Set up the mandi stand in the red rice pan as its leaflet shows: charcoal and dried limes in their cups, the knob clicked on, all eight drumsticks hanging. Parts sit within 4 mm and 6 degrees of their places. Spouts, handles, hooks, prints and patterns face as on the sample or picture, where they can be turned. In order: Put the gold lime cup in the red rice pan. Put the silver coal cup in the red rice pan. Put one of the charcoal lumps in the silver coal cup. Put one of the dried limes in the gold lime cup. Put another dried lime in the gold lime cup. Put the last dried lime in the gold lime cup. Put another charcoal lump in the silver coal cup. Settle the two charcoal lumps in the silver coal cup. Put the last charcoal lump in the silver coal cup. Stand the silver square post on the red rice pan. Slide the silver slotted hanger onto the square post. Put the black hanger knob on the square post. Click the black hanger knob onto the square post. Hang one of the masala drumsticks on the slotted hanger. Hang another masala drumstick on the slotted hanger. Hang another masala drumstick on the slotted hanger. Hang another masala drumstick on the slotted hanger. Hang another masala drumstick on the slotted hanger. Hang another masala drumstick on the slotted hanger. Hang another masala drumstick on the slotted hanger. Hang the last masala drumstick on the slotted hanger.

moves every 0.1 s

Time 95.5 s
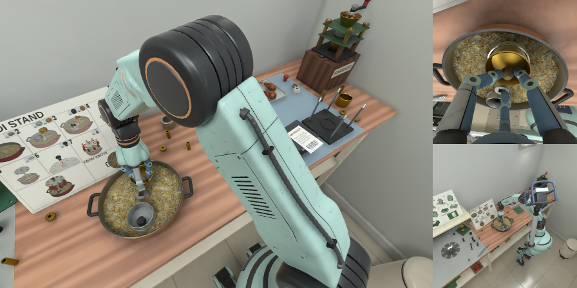C552 R439644332498597477599499486040t500487648i517518656m461522647e496532305 E468552

Rt500498500i499500500
Ri499500500
Rt500498500i500499500
Rt500498500i500499500
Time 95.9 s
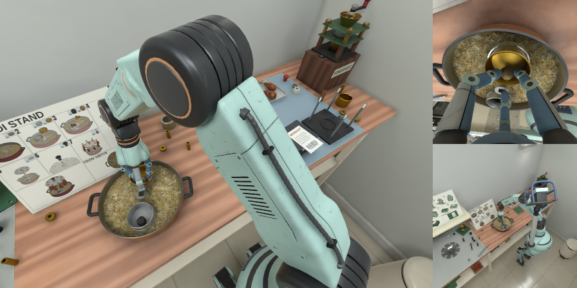C552 R439644332498597477599499486041t500484648i517518656m461522647e496532305 E468552

Rt500498500
Rt500498500
Rt500498500
Rt500498500
Rt500498500
Rt500498500
Rt500498500
Rt500498500
Rt500497499
R501499500
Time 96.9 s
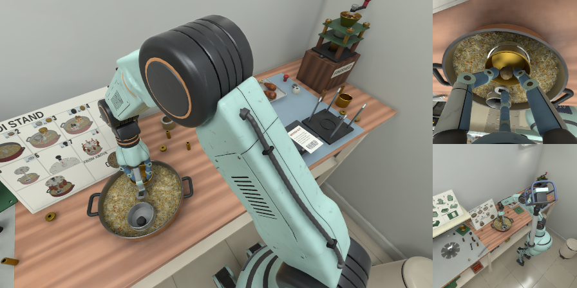C552 R439644332498597477599499486045t500479647i517518656m461522647e496532305 E468552

R501496500
R501492500
R500488500
R500483500
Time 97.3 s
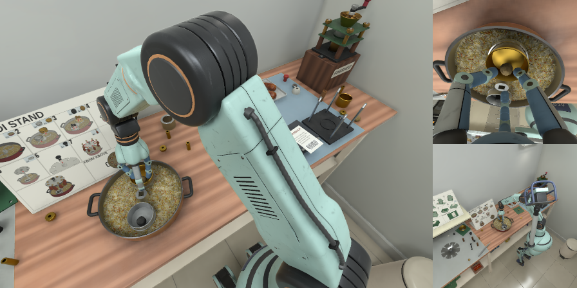C552 R439641332498597477599499486046t500477647i517518656m461522647e497530304 E468552

R500481500
R500488500
hold
hold
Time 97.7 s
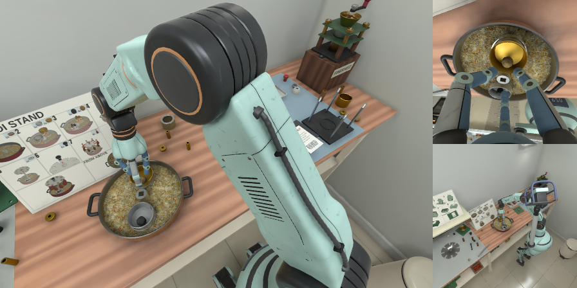C552 R439636332498597477599499486046t500477647i517518656m461522647e498528302 E468552

R500495500t500510501i496494499m508495505
R500491500t500531498m524486508
R500493500t500548488m523486507
Rt500542485
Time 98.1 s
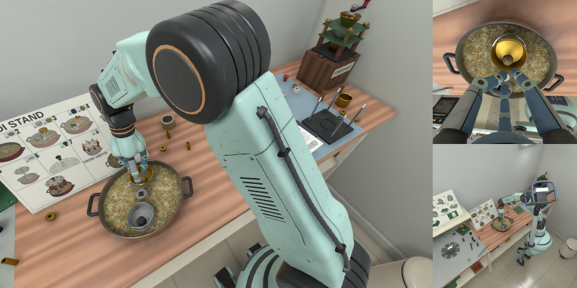C552 R439633332498597477599499486019t500505646i513513655m475514656e499527302 E468552

hold
Rt500510493
Rt500497502m492506500
Rt500487508m492506500
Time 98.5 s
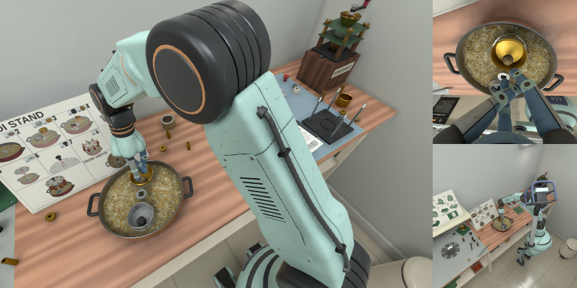C552 R439633332498597477599499486028t500529634i513512655m483509655e499528302 E468552

Rt500487508m491505500
Rt500486507m491505499
Rt500486506m491505499
Rt500486506m491505498
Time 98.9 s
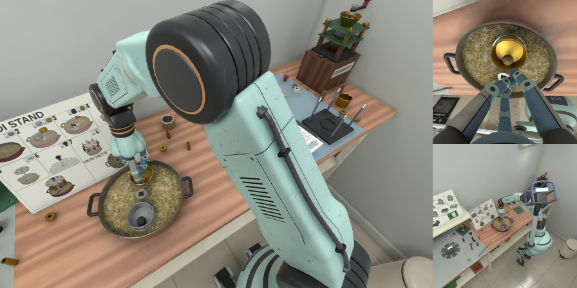C552 R439633332498597477599499486025t500511644i513512655m473516655e499528302 E468552

Rt500486505m491505498
Rt500485504m492505498
Rt500485504m492505497
Rt500485503m492505497
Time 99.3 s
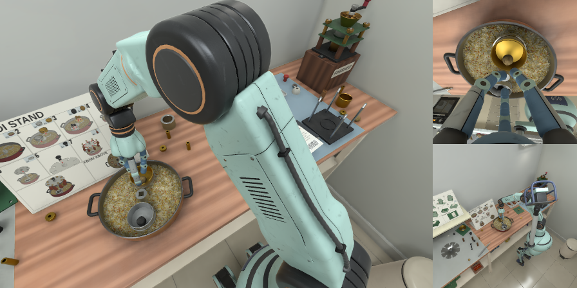C552 R439633332498597477599499486029t500493650i513512655m463521652e499528302 E468552

Rt500485502m493504496
Rt500485501m497501497
Rt500485500m501499497
R501499500t500485499m503498498
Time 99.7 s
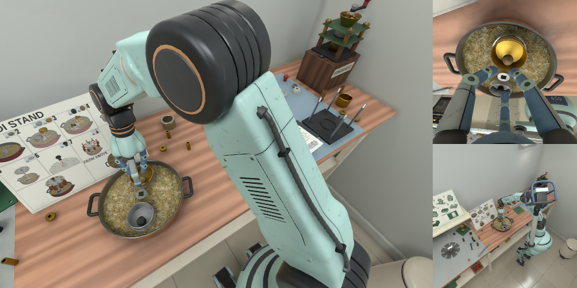C552 R439633332498597477599499486045t500474652i513512655m459524648e499528302 E468552

R505496502500499500500t500491498
R511493505501497500500t500499497
R520494510502495501500t500505496
R530498514503494501500
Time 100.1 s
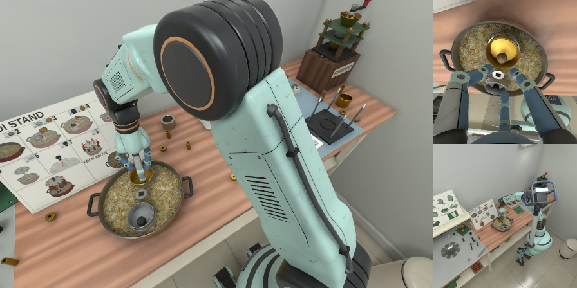C552 R444631335498598478600500490047t500469648i513512655m461522647e503525301 E468552

R538502517503493501500
R543504519503491501500
R545504521504490501500
R546503521505491500500
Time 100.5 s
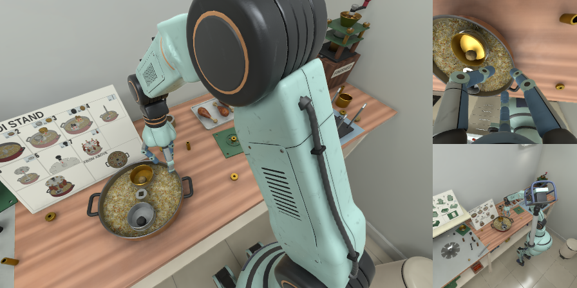C552 R463633343499599483600502503045t500471647i513512655m461522647e511521301 E468552

R545502519504491500500
R545501519504491500500
R546500519505491501500
R546500518505491501500
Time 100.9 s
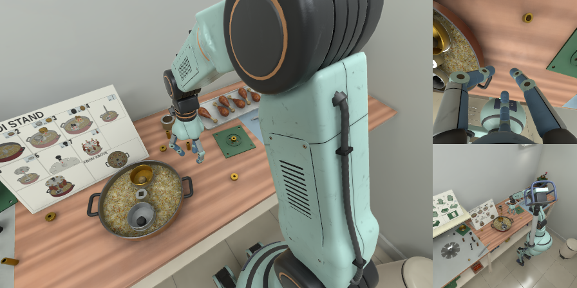C552 R483633352499599490599503517045t500471647i513512655m461522647e520517301 E468552

R546501518504491500500
R545501519504491500500
R546502519505491500500
R547502518505491500500
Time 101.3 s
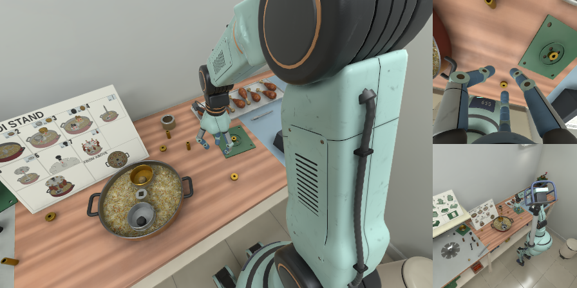C552 R504634360499600496595502531045t500471647i513512655m461522647e527515300 E468552

R546502517505491500500
R546503516505491500500
R544503515505491500500
R542503514505492500500
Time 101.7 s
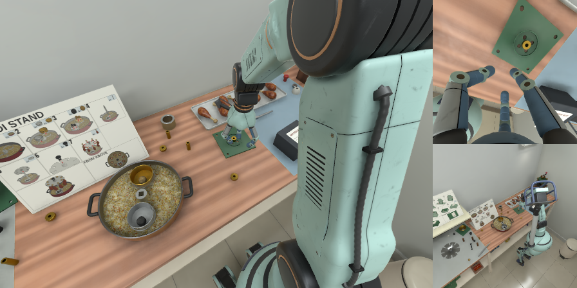C552 R524635367498600503590501544045t500471647i513512655m461522647e533514301 E468552

R538502513505493500500
R532501511504494500500
R528501510503494500500
R523501509503496499500
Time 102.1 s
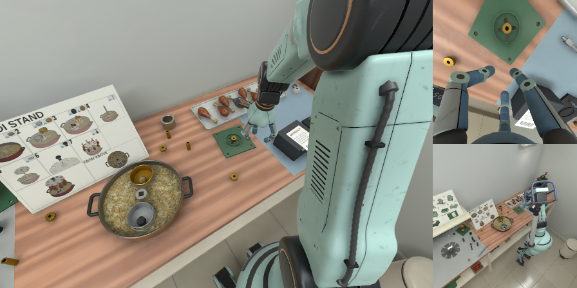C552 R539635372496600508585499552045t500471647i513512655m461522647e538515303 E468552

R518501507502497499500
R512500505501497500500
R506500502
hold
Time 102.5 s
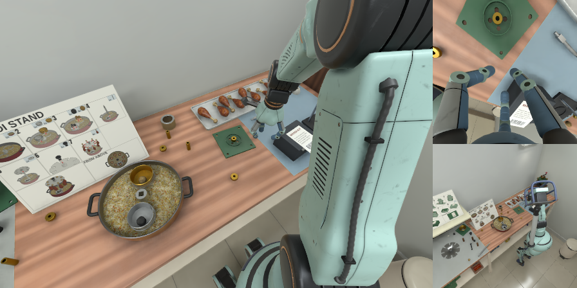C552 R544636374496599510583497556045t500471647i513512655m461522647e540515304 E468552

R500500500
hold
hold
B500495500
B500487500
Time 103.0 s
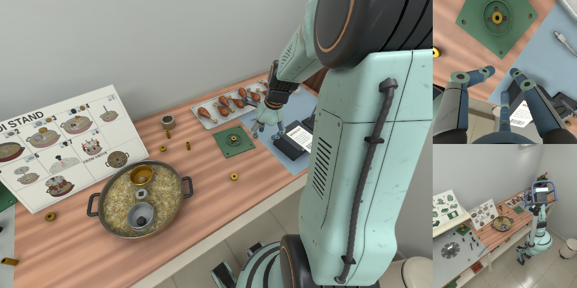C551 R545635375497599510583497556045t500471647i513512655m461522647e541515304 E468552

B501479500
B501476500
R501501501 B501477500
B501483500
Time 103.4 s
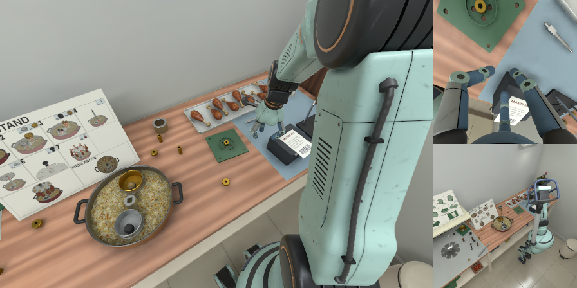C552 R544636374496599510583497556045t500471647i513512655m461522647e539515304 E468552

hold
hold
hold
R507498502500498499500 B500499500
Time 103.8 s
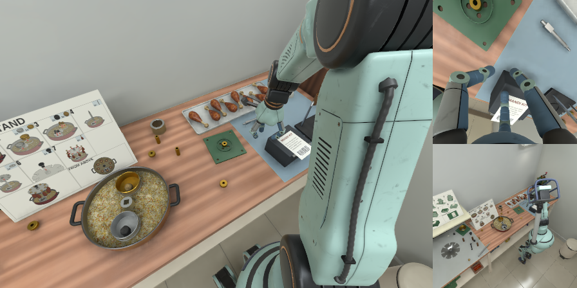C551 R545636375497599510583497556045t500471647i513512655m461522647e540515304 E468552

R516495507499497499500
R519483510498496498500
R517470509498495497500
R518461505500495496500
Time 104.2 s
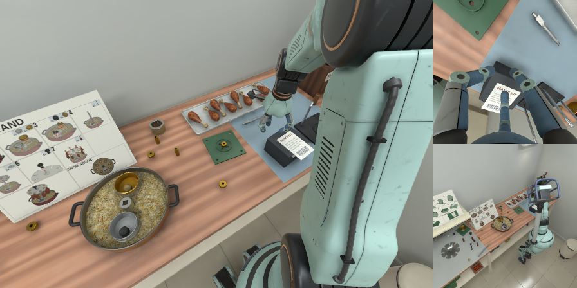C552 R552628377499600508579496561045t500471647i513512655m461522647e542515303 E468552

R523462502503495494500
R536479502506494492500
R547497504508493491500
R551506509507494492500
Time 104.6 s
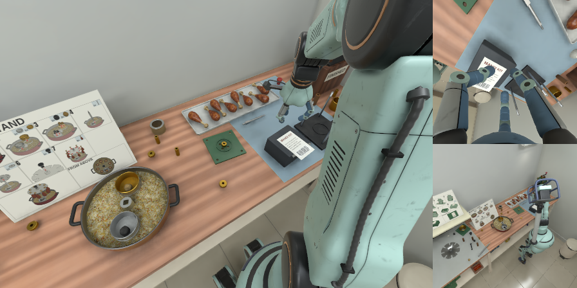C552 R567618379508598516572483567045t500471647i513512655m461522647e544512297 E468552

R551507513505494492500
R550506517505494493500
R551505519504494493500
R550503520503494493500
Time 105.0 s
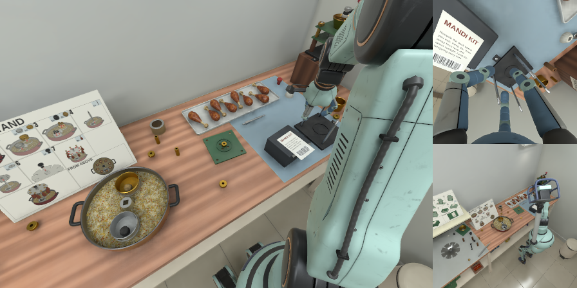C552 R590621386516596523564472572045t500471647i513512655m461522647e550515303 E468552

R550501522503494493500
R549500523503495493500
R548500523502495493500
R549500523502494493500
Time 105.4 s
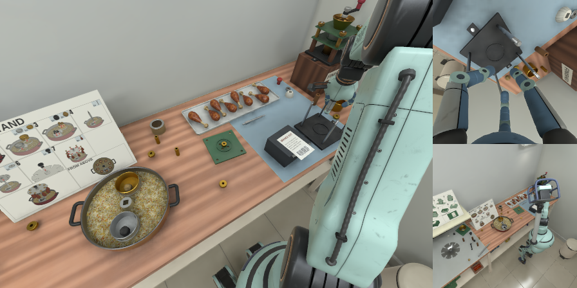C552 R612620395523593528554464576045t500471647i513512655m461522647e559521312 E468552

R548500523501495494500
R549500524501495494500
R547500524501494494500
R547500524500494494500
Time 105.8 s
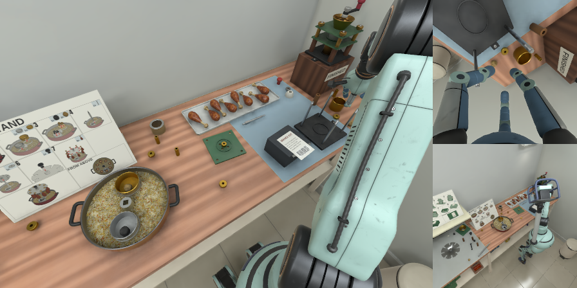C552 R633620405529591531544459580045t500471647i513512655m461522647e570530320 E468552

R547501525500495493500
R547503525499494494500
R547504524498494494500
R543507522497494495500
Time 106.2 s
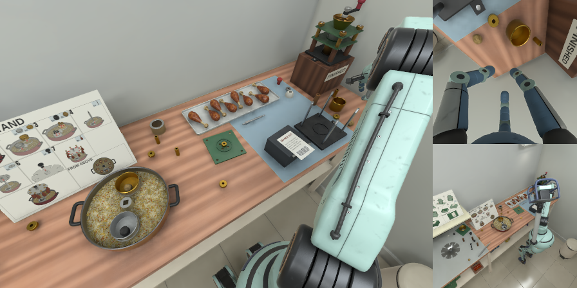C552 R655621416534589531533458584045t500471647i513512655m461522647e583545328 E468552

R536512518495494496500
R518523507491494499500
R500532496488495502500
R484532488488497504500
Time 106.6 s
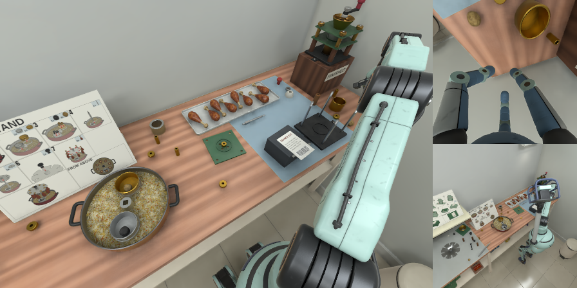C552 R663630418532592521525470592045t500471647i513512655m461522647e592565335 E468552

R475529483488499505500
R474525482489500505500
R478522484491500505500
R484519488493499504500
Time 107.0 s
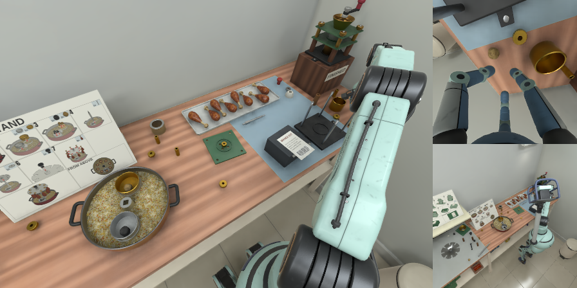C552 R653642411525597507526487596045t500471647i513512655m461522647e589564337 E468552

R491515491494498502500
R499510496495498501500
R504505500
R503502500499499500500
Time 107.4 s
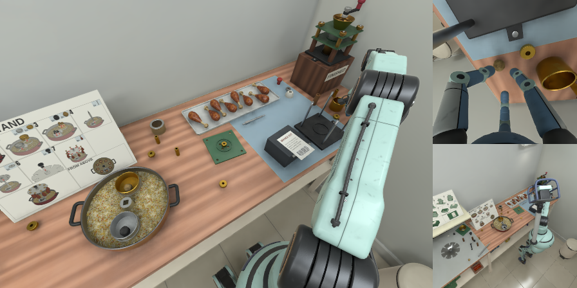C552 R651647409522597501524494597045t500471647i513512655m461522647e589568338 E468552

R501500500
hold
hold
hold
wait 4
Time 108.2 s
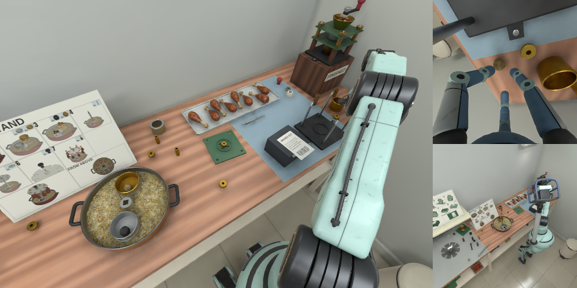C552 R652647409523597501523494597045t500471647i513512655m461522647e589568338 E468552

R501504497
R501509494
R503513495
R503515497
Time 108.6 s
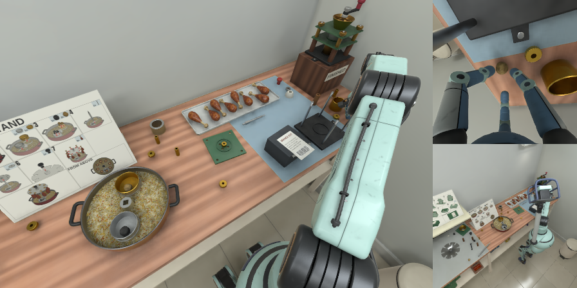C552 R652650407523597500523494597045t500471647i513512655m461522647e590568338 E468552

R503513499
R502510500
hold
R501504500
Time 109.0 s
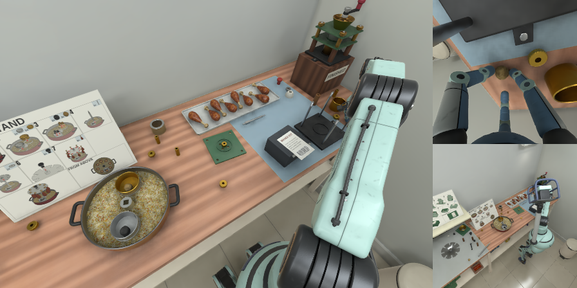C551 R653654407523597501523494597044t500471647i512511655m461522647e591570338 E468552

hold
hold
R501501499
R500498499
R500497500
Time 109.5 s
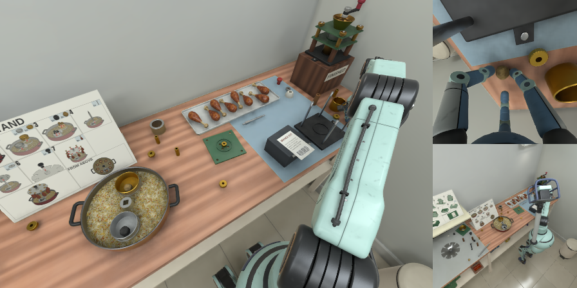C552 R653654407522597501523494597045t500471647i512512655m461522647e590569338 E468552

hold
hold
hold
hold
R499500499
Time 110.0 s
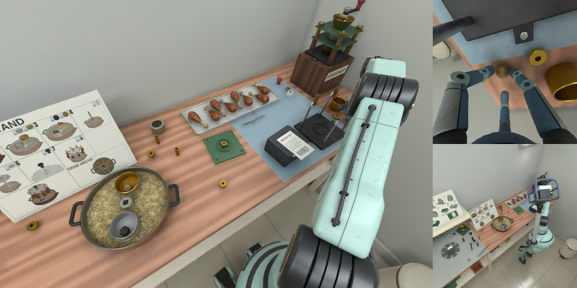C552 R653653407523597501523494597045t500471647i512512655m461522647e590569338 E468552

hold
R500500500
hold
hold
Rt500502501
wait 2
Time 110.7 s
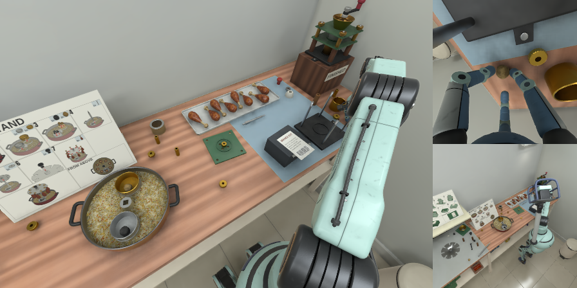C552 R653653407523597501523494597044t500473648i512512655m461522647e590569338 E468552

Rt500502501
hold
Rt500502501
Rt500502501
hold
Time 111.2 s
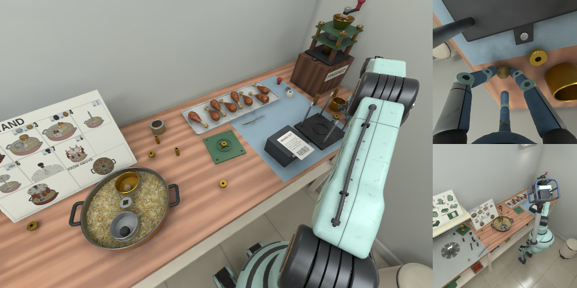C552 R653653407523597501523494597042t500475649i513512655m461522647e590569338 E468552

Rt500502500
Rt500503500
hold
hold
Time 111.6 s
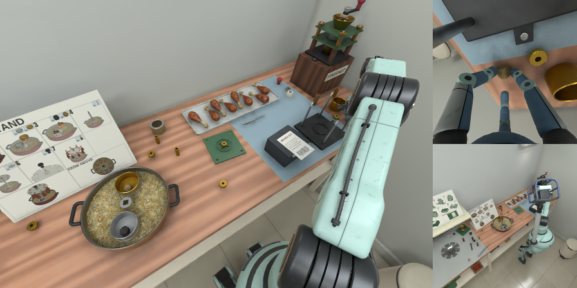C552 R653653407523597501523494597042t500477649i513513655m461522647e590569338 E468552

R500498500
R500494500
R500486502i499499500
R500477505
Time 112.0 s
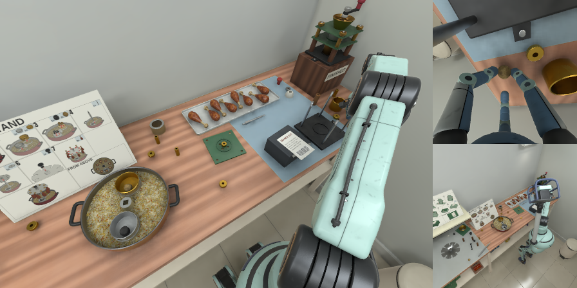C552 R653649407523597501523494597042t500478649i513513656m461522647e590568338 E468552

R498466509500499500500
R495457511
R486454508500498500500
R476457503500497500500
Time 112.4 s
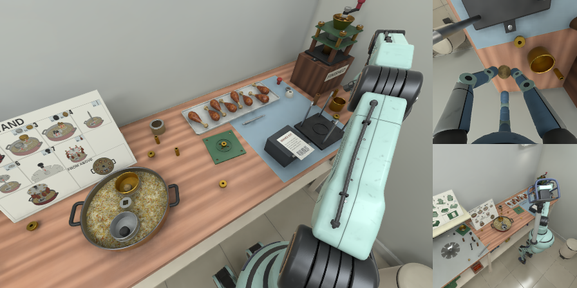C552 R648630411523597501521494598042t500478649i513513656m461522647e588565337 E468552

R465465495500497501500
R457474488500497501500
R454484482500497500500
R451491478499497500500
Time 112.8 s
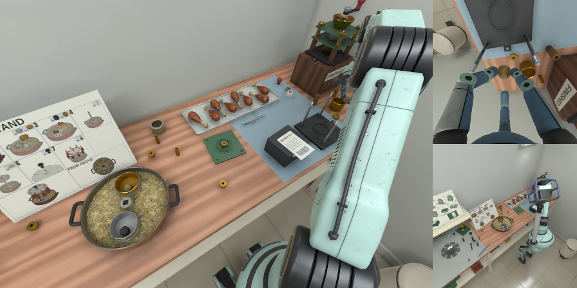C552 R629620405523597503516493598042t500478649i513513656m461522647e575543331 E468552

R452497477499497500500
R452500476
R452503475499498501500
R453505474499497501500
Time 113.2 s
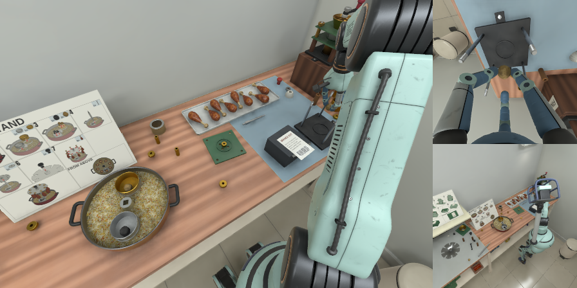C552 R608621395523597503512494599042t500478649i513513656m461522647e561528321 E468552

R453506474
R453506474500498501500
R453507474500498501500
R453508474499498500500
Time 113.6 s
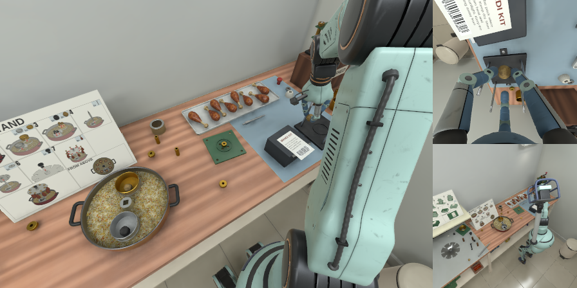C552 R587624384522597505509493599042t500478649i513513656m461522647e551519311 E468552

R453508474499498500500
R454509474499498501500
R454509474499498501500
R455509475500498501500
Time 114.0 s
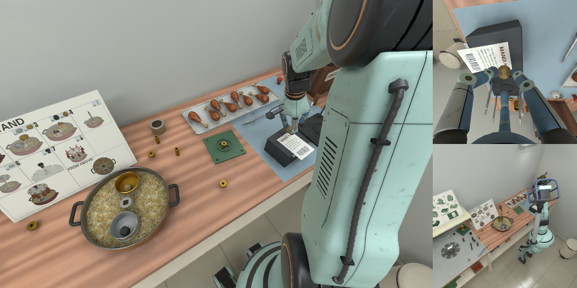C552 R566628373522597505505494600042t500478649i513513656m461522647e542514303 E468552

R453509475500498501500
R453510475499498501500
R454510476499498500500
R453510476500497500500
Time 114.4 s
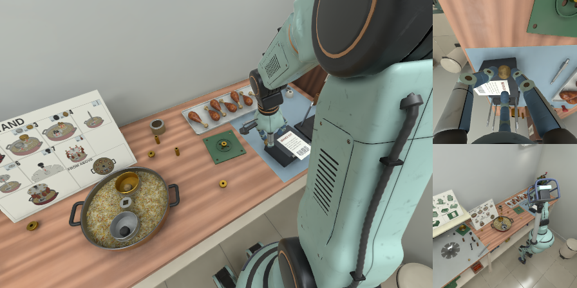C552 R546632362523597506502494600042t500478649i513513656m461522647e536512296 E468552

R453510476
R452510476499498501500
R452510478499498501500
R453509479499498501500
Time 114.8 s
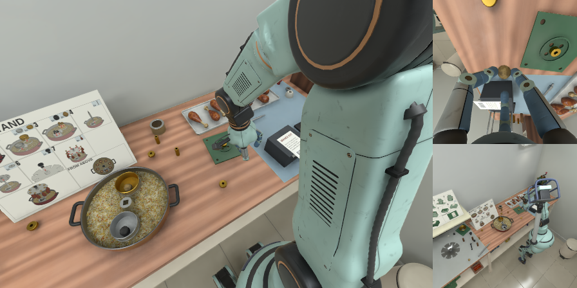C552 R524636352522597506499494600042t500478649i513513656m461522647e531511293 E468552

R452508480499498501500
R451508482500498501500
R448506485500498501500
R448503489499498501500
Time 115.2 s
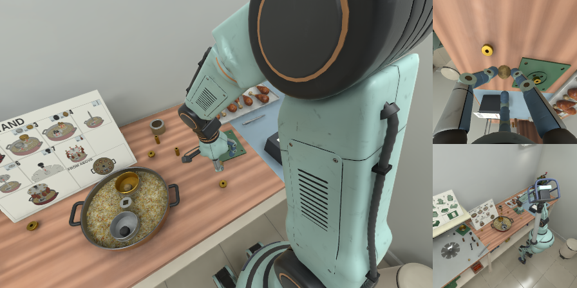C552 R502639344522597507495493600042t500478649i513513656m461522647e523513293 E468552

R447499496499497501500
R448495503500497501500
R449489510500496501500
R450484513499495501500
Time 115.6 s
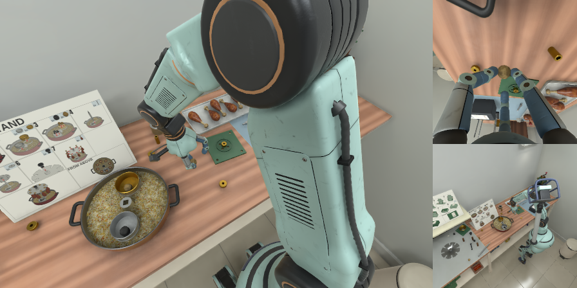C552 R479636347521597508490494599042t500478649i513513656m461522647e514517296 E468552

R451485507499494501500
R450488499500494500500
R449492491501493500500
R449496485500493501500
